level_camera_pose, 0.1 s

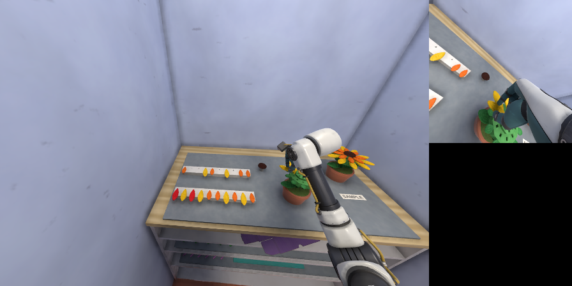R 324 425 459, 7 100 -1, 7 0 100, 5, tips 15 32 124, 15 61 126, 7 44 67, -10 41 60, -22 40 54. Base. Head -10 31. Camera 626, 0 55 84, 100 0 0
R581606365507600499507500600005t500500500i500500500m500500500r500500500l500500500 B500500500 E500500

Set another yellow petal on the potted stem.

R581607365507600499509500600000t500506499i501494498l500499501
